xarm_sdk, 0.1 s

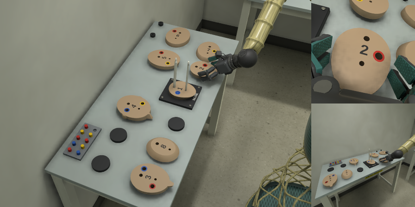R 640 -322 837, 77 -15 -62, -18 -98 0, 112. Base. Camera 483 945 1932, 21 -65 -73, -95 -31 0
arm.set_servo_cartesian([640.2, -322.4, 836.8, 179.6, -51.8, -10.4])
arm.set_gripper_position(850)
base.move(0.0, 0.0, 0.0)

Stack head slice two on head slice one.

arm.set_servo_cartesian([641.3, -322.6, 836.4, 179.7, -51.8, -9.9])
arm.set_gripper_position(546)
base.move(0.1, 0.0, 0.0)
